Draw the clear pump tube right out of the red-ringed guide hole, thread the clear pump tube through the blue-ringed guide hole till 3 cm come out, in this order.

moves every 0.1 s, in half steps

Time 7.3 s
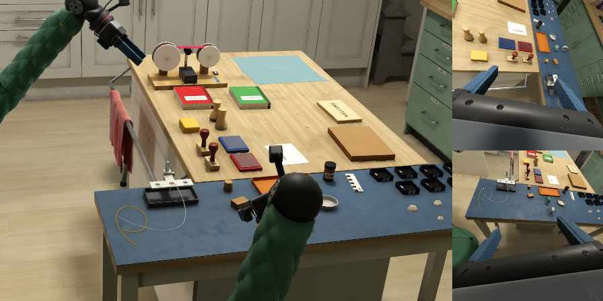C526 R535679573489553584587464534110e492741456 L456672738577563486501477403110e335735752

R498498496500500500460 L498496496
R496498505500500500460 L498496496
R490502515498500501460
R479506536496498502460
R469512556492498502471
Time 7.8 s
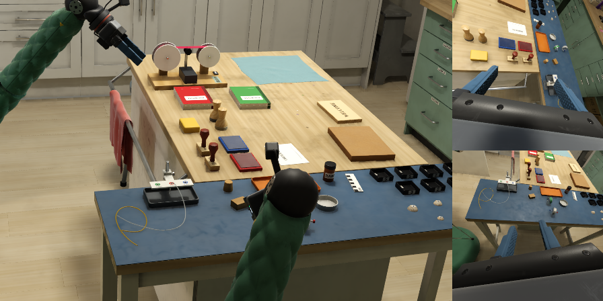C526 R532680578488554583587465536036e493741458 L456672738576563486501477403110e335735752

R458518575490498503500
R454518584488498504500
R452520587489498506500
R453520589489498506500e525500575
R451520590490498503500
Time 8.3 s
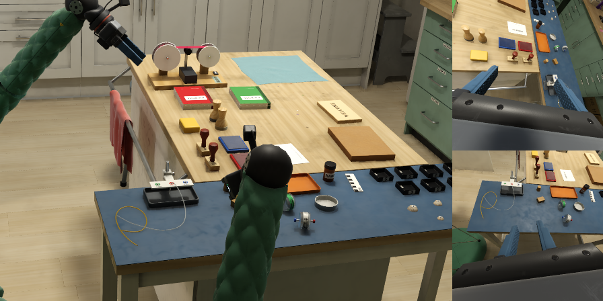C526 R521686601484562577587473540036e499739471 L456672738576563486501477403110e335735752

R451520590490498503500
R452520587488500504500
R451518590488498504500
R453518589488498504500
R453520589489498506500e513496588
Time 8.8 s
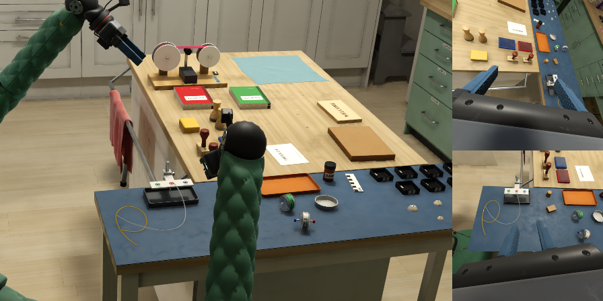C526 R509692625480569570588480544036e504736490 L456672738576563486501477403110e335734752

R452520587489498506500e510498590
R450520588490498503500
R451520590490498503500
R453522589488498504500
R452528587487498505500
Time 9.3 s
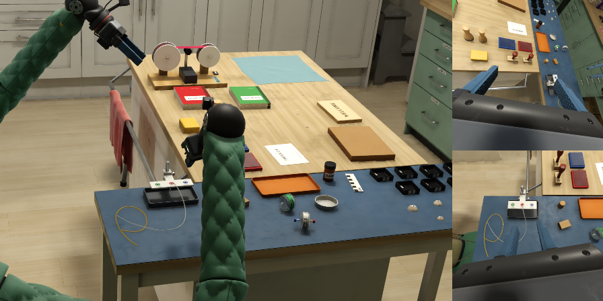C526 R497698648476575562587489548036e507734512 L456672738576563486501477403110e335734752

R452534583487498505500e496498589
R457546568488498507500
R464560556486498508500
R476556536487498505500
R483540518490498503500
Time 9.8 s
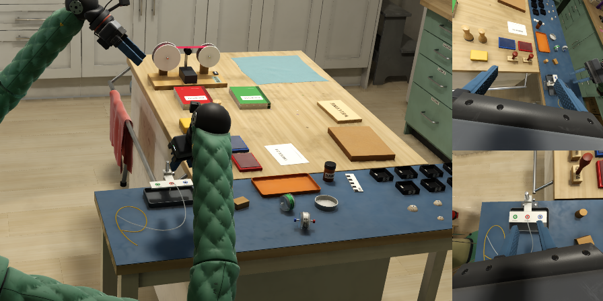C526 R488712663471580552587499550036e505735528 L456672738576563486501477403110e335734752

R492518507
R496506500
hold
hold
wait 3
R500494496
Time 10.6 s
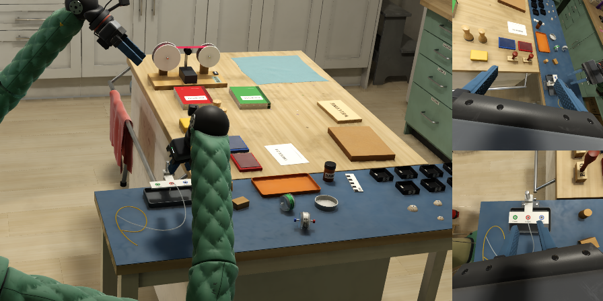C526 R488714664470581551586500550036e504735529 L456672738576563486501477403110e335734752

hold
R498494496
hold
hold
R496506502500500500487
R493518504
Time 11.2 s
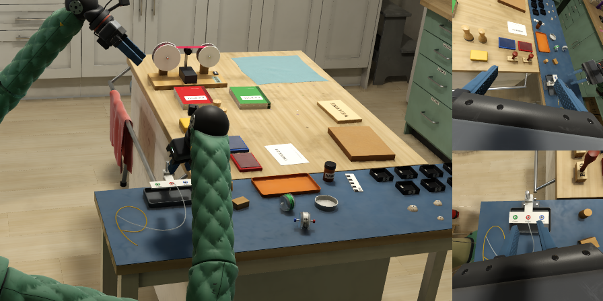C526 R487714664470581551586500550035e505735529 L456672738576563486501477403110e335734752

R491536509500498500500
R491544512500496500500
R489544513
R488532511e486526512
R490522510
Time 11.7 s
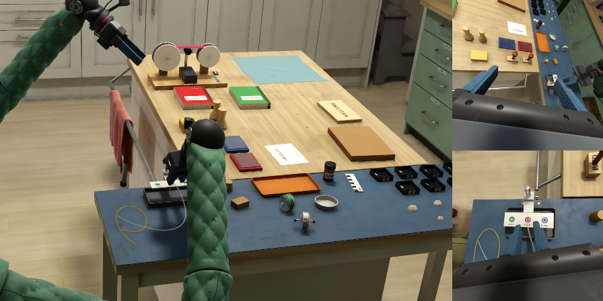C526 R485724667469581550585500552023e502741530 L456672738576563486501477403110e335734752

R491514509
R495508503
hold
hold
R497496499500500500478
hold
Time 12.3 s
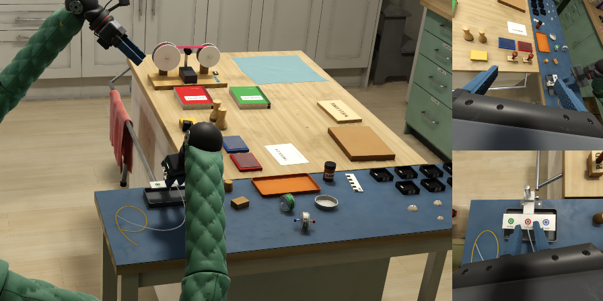C526 R484726668469581550586500552023e501742530 L456672738576563486501477403110e335734752

hold
hold
hold
hold
R500490496493500495500
R500484496485500490500
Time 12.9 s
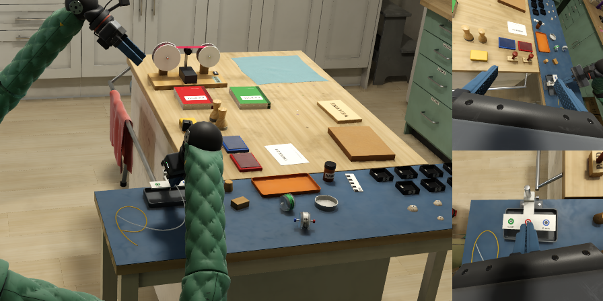C526 R484726668470582549586500552001e502741531 L456672738576563486501477403110e335734752

R500474496478500485500
R500470496473500483500
R500464496469500480500
R501460497467500481500e522392545
R499456498469500480500e522372541
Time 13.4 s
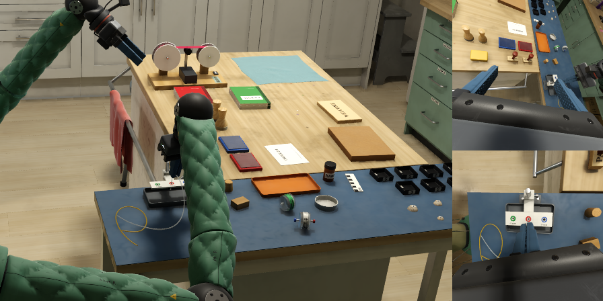C526 R485719668483595528586500552001e507721539 L456672738576563486501477403110e335734752

R502450499469500480500e519354540
R506452503470500482500e509356543
R515458510473500483500e499366548
R527470517479500486500e493388538
R535486522486500491500e489412531
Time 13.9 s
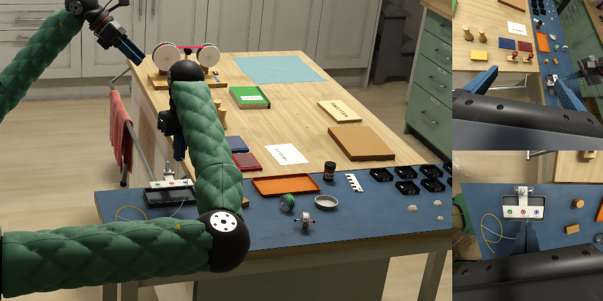C526 R488709670498600503586500552001e510686548 L456673738576563486501477403110e335734753

R527498517e492446523
R515510508e495474512
hold
hold
hold
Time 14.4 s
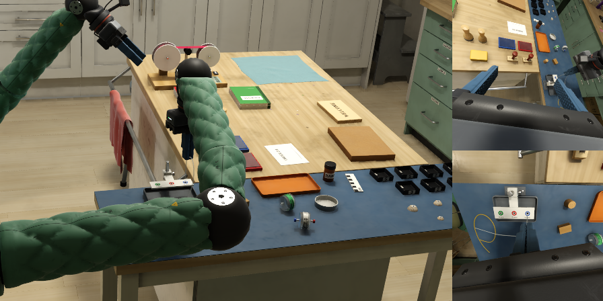C526 R492710673500600500586500552001e509677549 L456672738576563486501477403110e335734752

hold
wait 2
R499504498
R499510498
R497514499
R497510499
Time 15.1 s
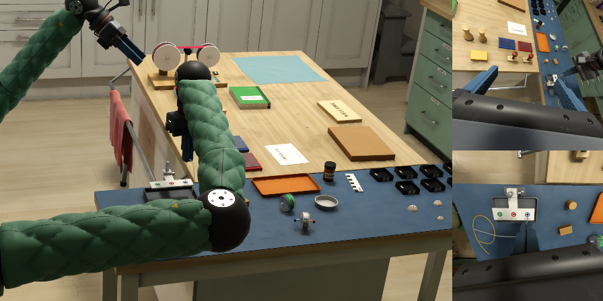C526 R492712673500600500586500552001e509678549 L456672738576563486501477403110e335734752

R498510496
R500512496503500501500
R501516493513500507500
R502520492523500513500
R505522488530500518500
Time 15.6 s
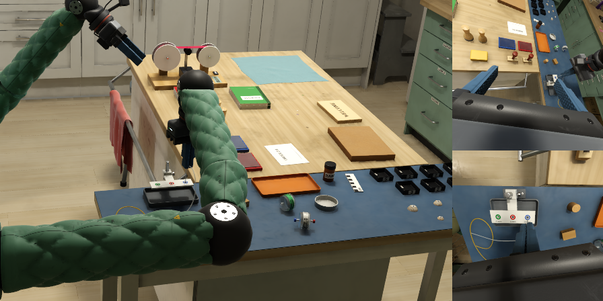C526 R493718672494599511586500552001e512688541 L456672738576563486501477403110e335734752

R503524489531500520500
R502522492532500521500
R500520496534500520500
R498518496534500520500
R499516498534500520500
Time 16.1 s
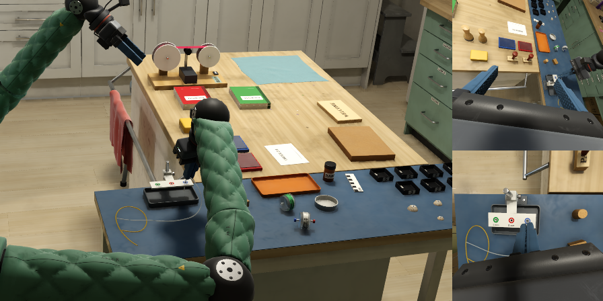C526 R493723671478591536586500552001e513704529 L456672738577563486501477403110e335734752

R499514498530500518500
R500510496524500514500
R496504497514500509500
hold
hold
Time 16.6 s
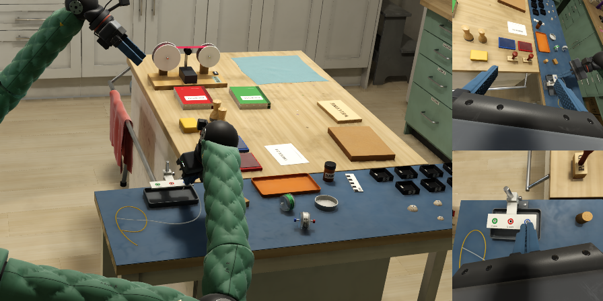C526 R493726671469581550586500552001e511717522 L456672738576563486501477403110e335734752

hold
hold
hold
hold
hold
R499496498500500500530
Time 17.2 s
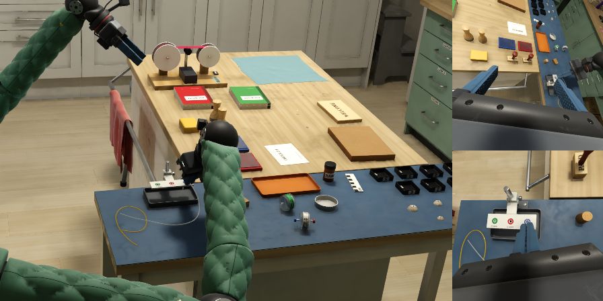C526 R493726671469581550586500552001e511717522 L456672738576563486501477403110e335734752

hold
hold
hold
hold
R499488494
R503478489
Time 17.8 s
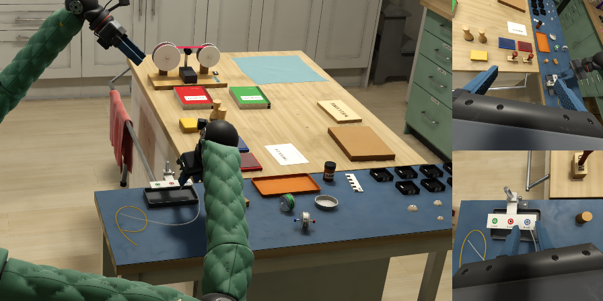C526 R493725671469581550586500552031e511717522 L456672738576563486501477403110e335734752

R508464482
R513452477
R514442472
R517436468
R520428462
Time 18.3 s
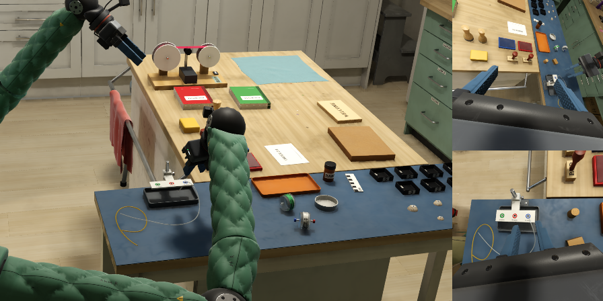C526 R497714665469581550586500552031e513711518 L456672738576563486501477403110e335734752

R523422458
R523424458
R520434462
R514454472
R508468485
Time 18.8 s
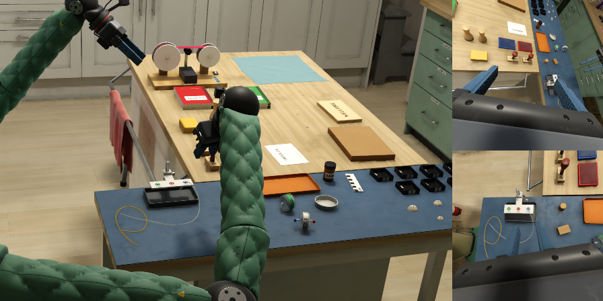C526 R502697656469581550586500552031e514702513 L456672738577563486501477403110e335734752

R502484492
hold
R498498496
hold
hold
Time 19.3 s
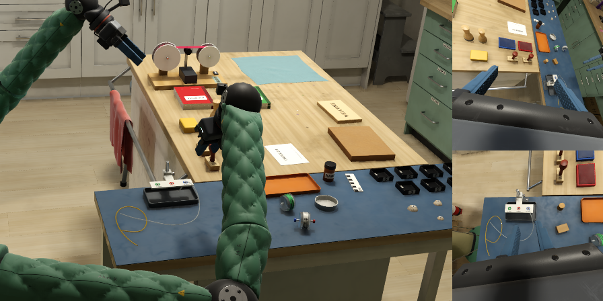C526 R503696656469581550586500552031e515701512 L456672738576563486501477403110e335734752

hold
hold
hold
hold
hold
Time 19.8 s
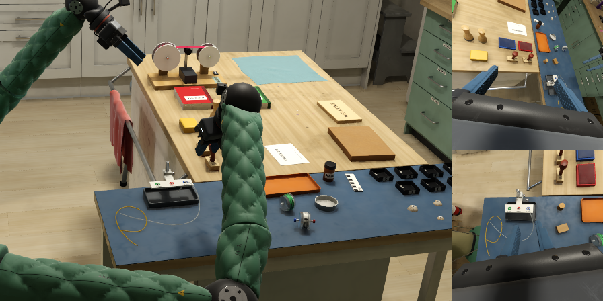C526 R503696656469581550586500552031e515701512 L456672738576563486501477403110e335734752

done
